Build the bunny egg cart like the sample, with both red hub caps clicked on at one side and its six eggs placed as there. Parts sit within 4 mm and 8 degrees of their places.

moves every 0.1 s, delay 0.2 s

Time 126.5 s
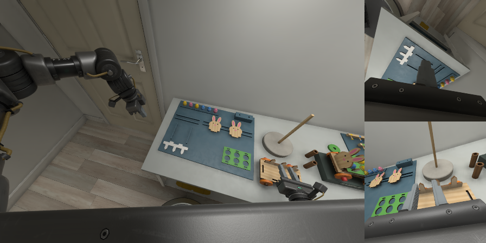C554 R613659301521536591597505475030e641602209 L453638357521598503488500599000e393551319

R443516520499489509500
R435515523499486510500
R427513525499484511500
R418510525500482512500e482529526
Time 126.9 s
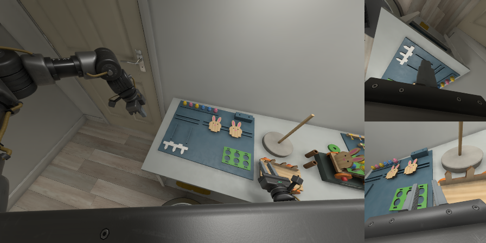C554 R593666308504538592598516489030e635612214 L453638357521598503488500599000e393551319

R410506524500480512500e479530532
R402501523501477512500e477530537
R396494521502475511500e475529541
R392488516502472510500e473527547
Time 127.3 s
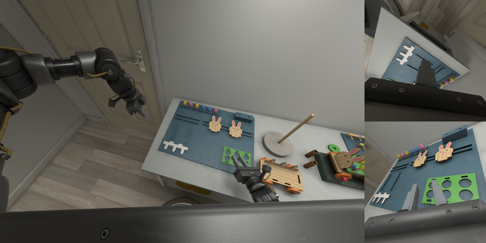C554 R559668318475536590594531513030e627624225 L453638357521598503488500599000e393551319

R388481510503470508500e471524553
R387477502504468507500e469519557
R389473494505466505500e467514562
R393471484506464503500e465508566
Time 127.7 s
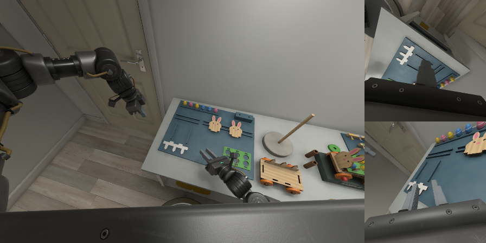C554 R517662323440528575578540547030e615634243 L453638357521598503488500599000e393551319

R401471475508463499500e465502568
R410473467509462497500e463495571
R422478461510462493500e463488571
R434485456512462490500e462481571
